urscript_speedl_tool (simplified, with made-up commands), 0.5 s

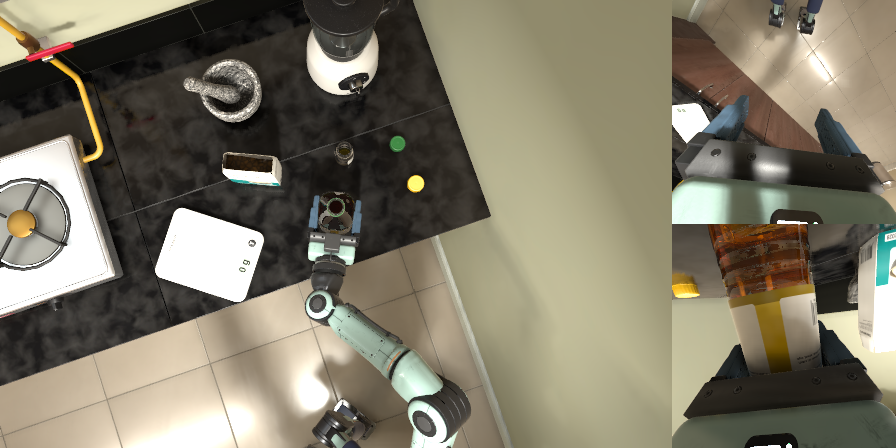R -2 1348 138, 11 26 96, -99 0 12, 78. L -243 1166 -431, 0 100 0, -57 0 -82, 94. Camera 1456, 0 100 7, 100 0 0

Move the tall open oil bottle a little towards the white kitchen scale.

right: speedl(in_tool([-0.008, 0.098, -0.066, 0.00, -0.01, 0.00]), a=5)
right: rq_move(59)
left: speedl(in_tool([0.000, 0.000, 0.000, 0.00, 0.00, 0.00]), a=5)
left: rq_move(0)
